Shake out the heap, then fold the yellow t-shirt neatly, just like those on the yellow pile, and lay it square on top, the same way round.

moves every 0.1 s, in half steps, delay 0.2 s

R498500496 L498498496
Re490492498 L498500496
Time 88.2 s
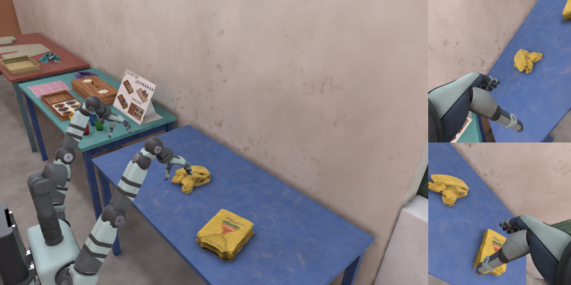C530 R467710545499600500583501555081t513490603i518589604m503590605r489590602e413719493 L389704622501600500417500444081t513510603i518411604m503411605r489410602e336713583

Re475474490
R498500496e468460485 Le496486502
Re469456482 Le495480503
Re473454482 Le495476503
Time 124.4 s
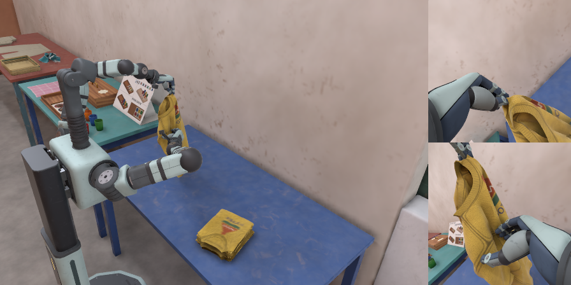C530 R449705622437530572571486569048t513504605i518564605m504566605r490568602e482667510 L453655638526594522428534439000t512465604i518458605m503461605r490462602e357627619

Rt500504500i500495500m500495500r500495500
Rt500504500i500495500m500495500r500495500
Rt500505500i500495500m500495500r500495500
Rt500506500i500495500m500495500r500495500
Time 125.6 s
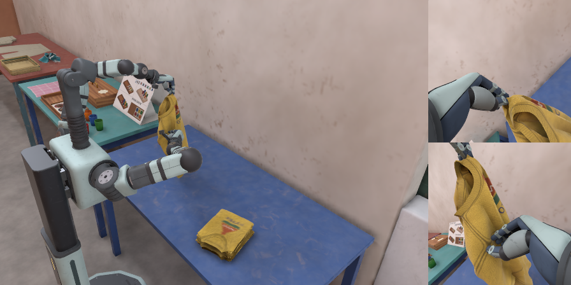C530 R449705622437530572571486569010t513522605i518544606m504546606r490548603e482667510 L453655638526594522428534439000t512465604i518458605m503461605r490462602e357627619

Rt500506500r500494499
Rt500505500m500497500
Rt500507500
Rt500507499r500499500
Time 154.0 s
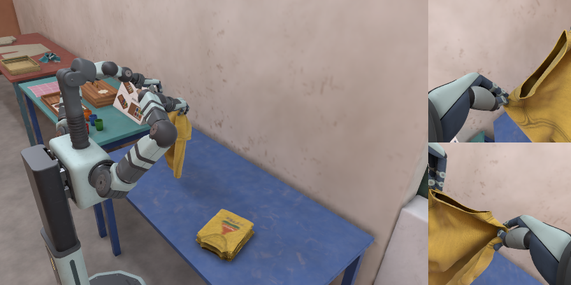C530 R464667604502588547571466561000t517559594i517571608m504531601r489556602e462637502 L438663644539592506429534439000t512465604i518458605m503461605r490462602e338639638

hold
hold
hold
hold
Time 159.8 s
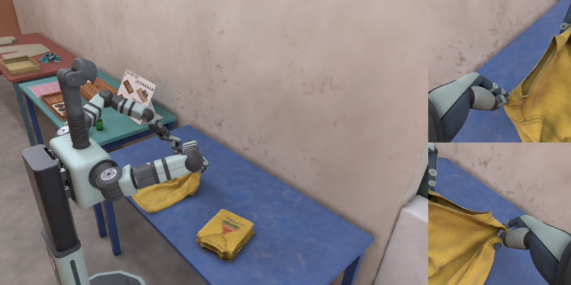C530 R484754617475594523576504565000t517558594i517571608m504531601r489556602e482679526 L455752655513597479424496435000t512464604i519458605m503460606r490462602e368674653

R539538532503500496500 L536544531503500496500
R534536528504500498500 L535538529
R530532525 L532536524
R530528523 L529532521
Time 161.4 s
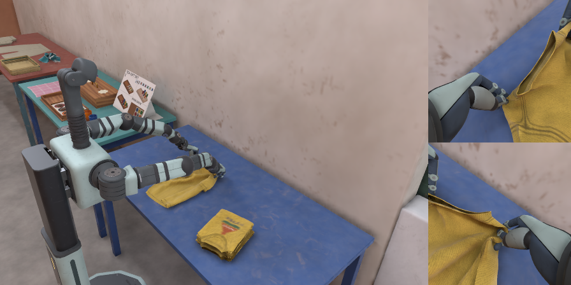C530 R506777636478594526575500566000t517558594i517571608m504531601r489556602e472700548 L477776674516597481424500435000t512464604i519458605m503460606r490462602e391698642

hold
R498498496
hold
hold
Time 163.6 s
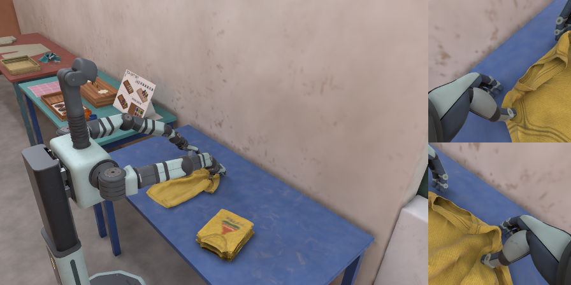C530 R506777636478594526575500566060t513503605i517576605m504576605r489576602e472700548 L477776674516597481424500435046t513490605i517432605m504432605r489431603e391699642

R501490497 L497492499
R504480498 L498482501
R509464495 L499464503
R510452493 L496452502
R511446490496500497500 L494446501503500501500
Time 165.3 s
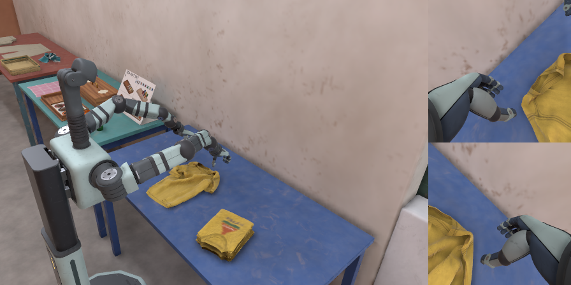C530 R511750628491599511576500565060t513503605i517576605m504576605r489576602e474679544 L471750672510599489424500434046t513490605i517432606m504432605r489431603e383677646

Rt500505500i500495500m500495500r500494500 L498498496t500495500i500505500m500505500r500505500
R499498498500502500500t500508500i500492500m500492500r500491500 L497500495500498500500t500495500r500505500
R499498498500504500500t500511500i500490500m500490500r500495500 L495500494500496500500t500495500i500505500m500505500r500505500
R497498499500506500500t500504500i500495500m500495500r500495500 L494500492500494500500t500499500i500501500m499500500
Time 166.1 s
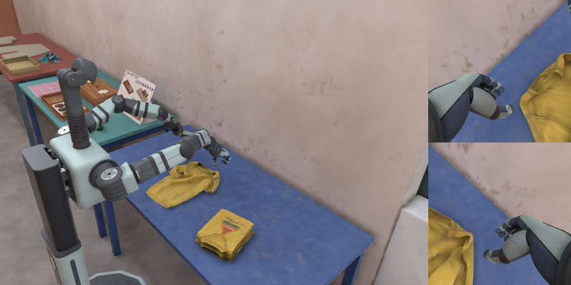C530 R511751629490599512579501561040t513513605i517565605m504565605r489565602e473680545 L470751671511599489427500431028t513480604i517440605m503438605r489438603e383677646

R500506500500514500500t500498500 L489506488500488500500
R500506500500514500500 L488508486500488500500
R500510500499516503500 L488510486502486499500
R500514500499518503500 L487514484503486501500
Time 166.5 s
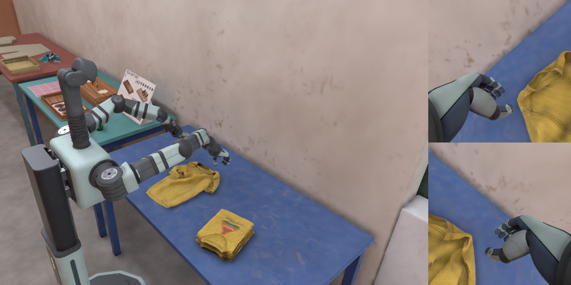C530 R512752629491599512585501553034t513516604i517563605m504563605r489565602e471681548 L468752669511599490433500426029t513481604i517440605m503439605r489438603e382677647

R500516500500520500500 L488516486501486502500
R503516501500520500500 L491518487500484500500
R502520499499520503500 L491520487500484500500
R499522498499518503500 L491522487501486502500
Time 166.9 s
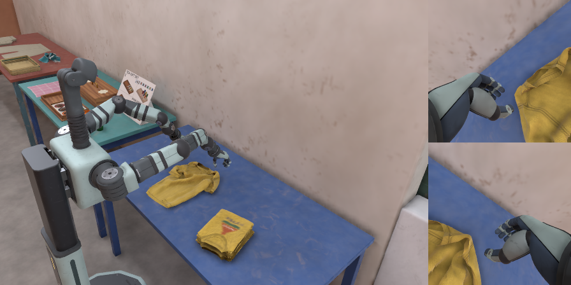C530 R512755630491599513591503540036t513515604i517563605m504563605r489565602e468684553 L466756666512599492441500419030t513482604i517440605m503439605r489438603e383677646

R499522498500518500500 L492520488500486500500
R499524498500520500500 L493522490500484500500
R498526496498520501500 L494522492500484500500
R498524496498516501500 L495520494501486502500
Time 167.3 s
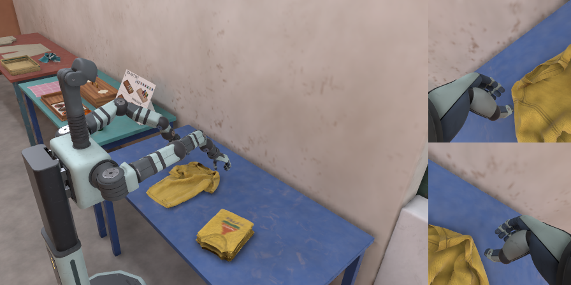C530 R513760631492599514596504527036t513515604i517563605m504563605r489565602e463689558 L464760664512599493451500413030t513482604i517440605m503439605r489438603e386680645

R496520497501514502500 L496520496501488502500
R495516498503512501500 L496520496500490500500
R496518496500512500500 L496522496500494500500
R495526491498512501500 L497524495500496500500
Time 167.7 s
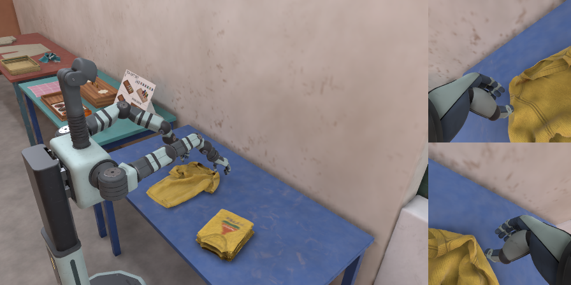C530 R513766632492599514599506515036t513515604i517563605m504563605r489565602e452700567 L463766663512599494460500408030t513482604i517440605m503439605r489438603e389683643

R496530488 L498526496
R497530490 L499526498
R498532492 L499526498
R498530492 L498524496
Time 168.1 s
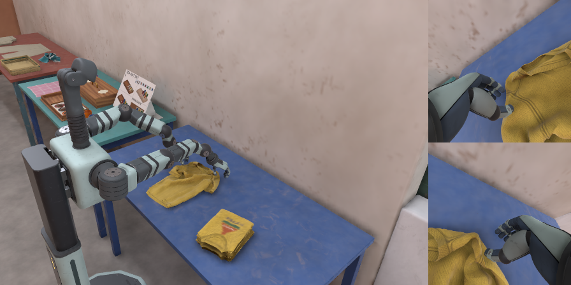C530 R513772631492599514599506509036t513515604i517563605m504563605r489565602e449705567 L463771663512599494463500407030t513482604i517440605m503439605r489438603e391686642

R496524493 L498520496
R497518495 L498516496
R496516493 L499512498
R496510493 L499510498
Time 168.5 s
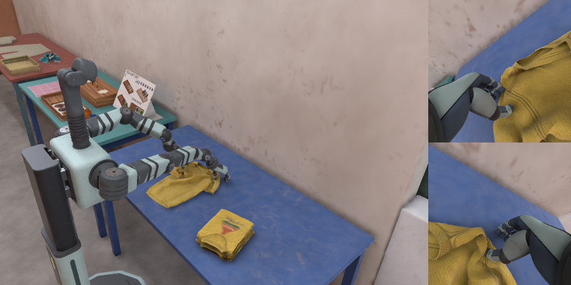C530 R513779631493599514599506509036t513515604i517563605m504563605r489565602e449710566 L463777663512599494463499407030t513482604i517440605m503439605r489438603e392690641

R495506494
R495502494 L499502498
hold
hold
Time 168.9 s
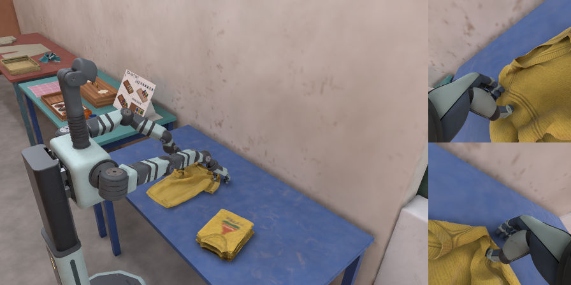C530 R513781631493599514599506509036t513515604i517563605m504563605r489565602e449712565 L463778663512599495463500407030t513482604i517440605m503439605r489438603e392691641

hold
hold
Rm499501500
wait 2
Lt499499501
Rm500500501
hold
Rt500501500i500499500r500499500 Lt500497500m500501500r500502500
Rt500504500i500495500m500496500r500496500 L500502500t500494499i500504500m500504500r500505500
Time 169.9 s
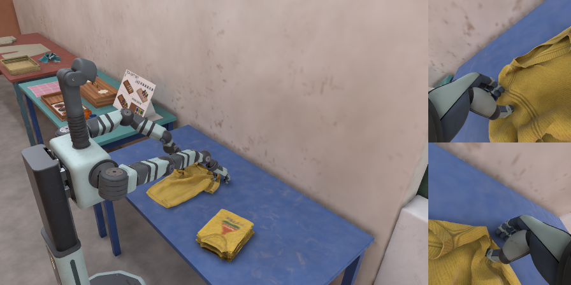C530 R513781632493599514599506509036t513515604i517563605m503564605r489565602e449713565 L463779663512599495463500407030t512482605i517440605m503439605r489438603e392692641

Rt500505500m500495500r500495500 L500504500t500493499m500505500r500506500
Ri500495500m500495500r500495500 Li500504500m500505500r500506500
Rt500504500i500495500m500495500r500496500 Lt500495500i500504500m500505500r500506500
Rt500504500i500495500m500495500r500496500 Li500504500m500505500r500506500
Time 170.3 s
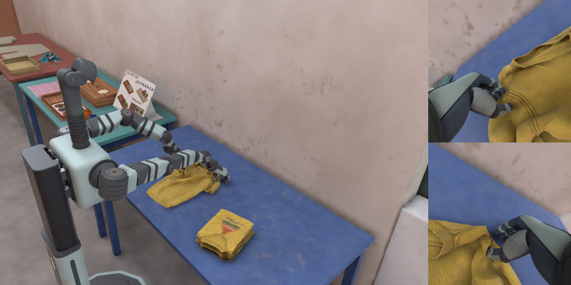C530 R513781631493599514599506509028t513518604i517559605m503560605r489560602e449713565 L464779663513599494463500407022t512478605i517443605m503444605r489444603e392692641

Rt500504500i500495500m500495500r500496500 Lt500496500i500504500m500505500r500506500
Rt500504500i500495500m500496500r500496500 Lt500494500i500505500m500505500r500506499
Rt500504500i500494500m500496500r500496500 L497502499i500505500m500505500r500506499
Rt500504500i500494500m500496501r500496500 Lt500493500i500505500m500505500r500506500
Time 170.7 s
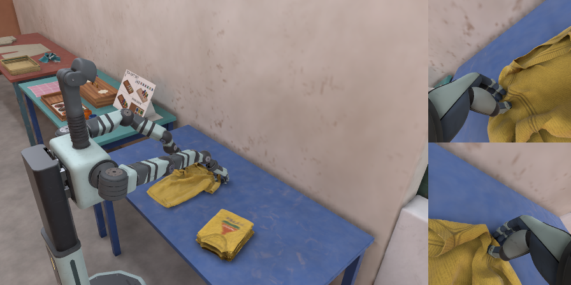C530 R513781631493599514599506509018t513523604i517553605m503554605r489555602e449713565 L464779663513599494463500407014t513475605i517447605m503449605r489451603e392692641

Rt499504500i500494500m500496501r500496500 Lt500493499i500505500m500505500r500505500
Rt499505500i500494500m500496500r500495500 Lt500492499i500505500m500505500r500505500
Rt500505500i500494499m500495500r500495500 Lt500492499i500506499m500506499r501505500
Rt500505500i500493498m500495500r500495500 Lt500497499i500507499m500507499
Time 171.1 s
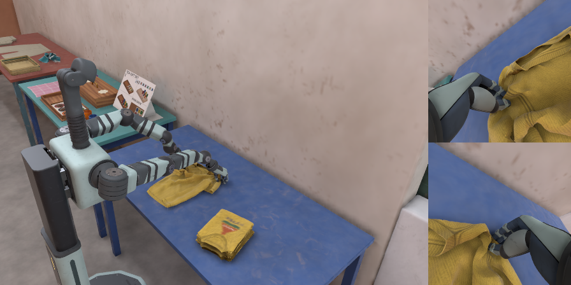C530 R513781631493599514599506509008t513527605i517546606m503549605r489550602e449713565 L463779663513599494463500407004t513470605i517453606m503455606r489458602e392692641

Rt500505500m500495500r500495500 Li500506499
Rt500506500m500495500r500495500 Li500506498
Rt500508499m500495500r500495500 Lt501482494i499507497m501505497
Rt500503499m500495500r500495500 Lt503466485i498515493m502508495
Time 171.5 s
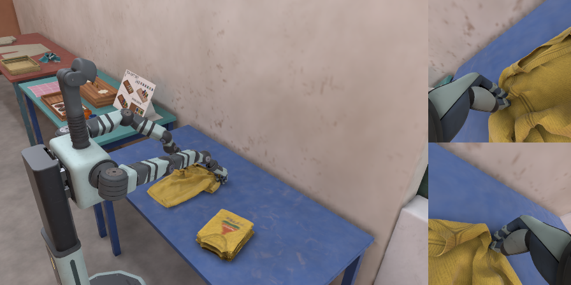C530 R513781631493599514599506509000t512530605i518542605m503543605r489544602e449713565 L464779663513599495463500407000t513471606i518457606m503459606r490462602e392692641

Rt502518494i499491497m501496498 Lt506455472i498523486m502513491
Rt504533483i498482491m501492494 Lt506456471
Rt507545471i497475485m501488492
hold
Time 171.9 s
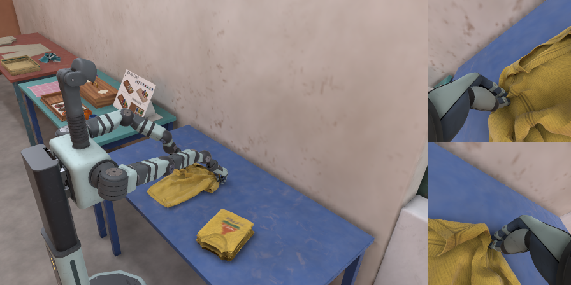C530 R513781631493599514599506509000t512531606i518542606m503541606r489539602e449713565 L463779663513599495463500407000t514468605i518457606m505458606r490462602e392692641

Rt507541474i497476486m502489493 Lt506459472i498525486
Rm501488493
Rt507540473i497475486
Rt508540473
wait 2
R498496492i497476486e504488503 L497500499
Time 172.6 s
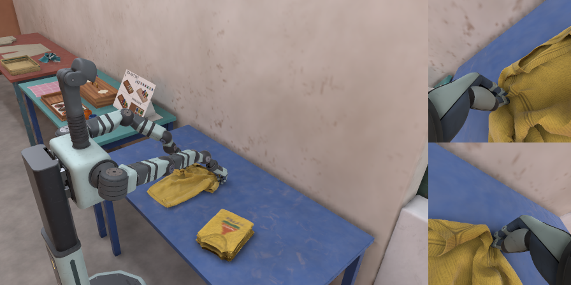C530 R513781631493599514599506509000t511535605i518541605m503541605r489538602e449713565 L463779663513599495463500407000t514466605i518456606m503459605r490462602e392692641

R498492492499498498500e505472506 L497496499501502502500
R498486492501496497500t507537476i497478487m502488493e508456507 L497488499501504502500
R495478491501492497500t506531483i497482491m501491495e513444504 L497480499500506500500
R490470489500488496500t505524490i498487494m501493497e516434501 L496472500502508499500
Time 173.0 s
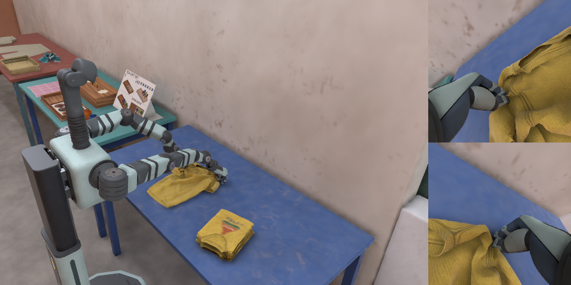C530 R513781631493599514599506510000t511535605i518541605m503541605r489538602e450709566 L463778663512599495462500408000t514465605i518455606m503460605r490462602e392692641

R487462488502484495500t505522491 L496464500502510499500
R487458487502482495500t505523491 L495458503500512500500
R485458483500482496500 L494456501498512501500e478478513
R485458483501480497500m502492496 L492456502499514498500
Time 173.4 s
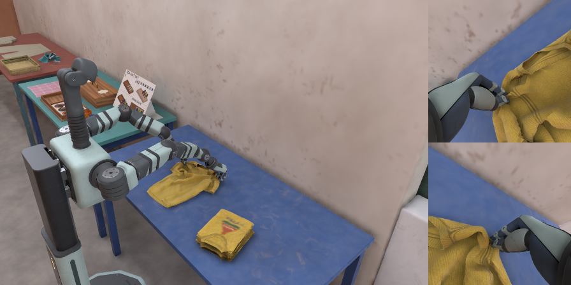C530 R512774630495599515598502520000t510535605i519541605m502542606r489538602e454693566 L463772664512599495456500410000t514465604i518455606m503460605r490462602e390687643

R485456483502480499500 L491456505499516498500
R482456482501480502500 L488456504499516498500
R480458479501480502500 L487458502496516497500
R481458476503480501500 L485458501496516497500
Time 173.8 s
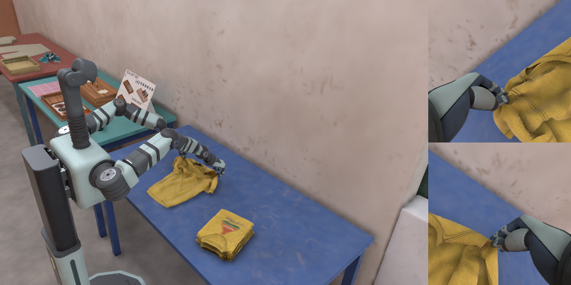C530 R509765627495599515594500534000t510536605i519541605m502542606r489538602e456677562 L461763665512599492446500416000t514465604i518455606m503460605r490462602e384681647

R479458477503480501500 L483458502498516496500
R478458473501480502500 L483458502498516496500
R475458472501478502500 L480458501497516499500
R475458472501480502500 L479460499497516499500i497527485
